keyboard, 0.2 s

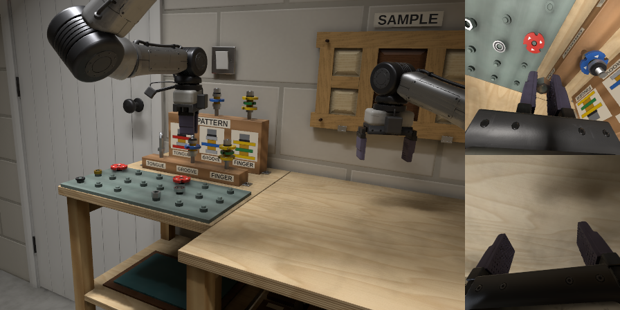R 358 196 856, 0 100 0, 100 0 -8, 94. L -110 173 984, 0 100 -1, 21 0 98, 18. Base. Camera 325, 1 24 97, 100 -3 0

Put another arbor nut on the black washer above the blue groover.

L> r3 w42 q8 x8
